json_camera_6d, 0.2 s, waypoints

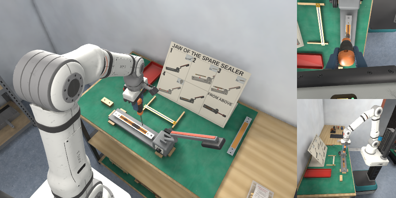R -43 22 920, 6 61 79, -49 71 -51, 31. Base. Camera 978, -3 -62 -78
{"arm": {"position": [-0.043, 0.022, 0.920], "rotation": [0.868, 0.362, -0.339, -0.493, 0.708, -0.506], "gripper": 0.031}, "base": [0.000, 0.000, 0.000]}

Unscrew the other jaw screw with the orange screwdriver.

{"arm": {"position": [-0.062, 0.010, 0.929], "rotation": [0.543, 0.639, -0.544, -0.836, 0.471, -0.282], "gripper": 0.022}, "base": [0.000, 0.000, 0.000]}
